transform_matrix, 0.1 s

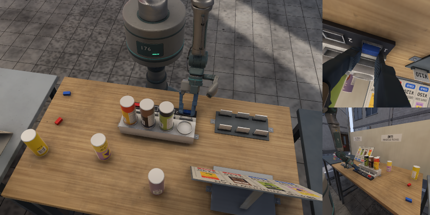R 518 257 37, 63 -1 -78, 2 100 1, 35. Base. Camera 1201 236 1017, -57 -10 -81, -16 99 -1
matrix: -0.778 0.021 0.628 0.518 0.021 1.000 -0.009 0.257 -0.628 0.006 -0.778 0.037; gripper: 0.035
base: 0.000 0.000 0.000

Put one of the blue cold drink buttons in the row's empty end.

matrix: -0.778 0.020 0.628 0.518 0.020 1.000 -0.007 0.257 -0.628 0.008 -0.778 0.037; gripper: 0.050
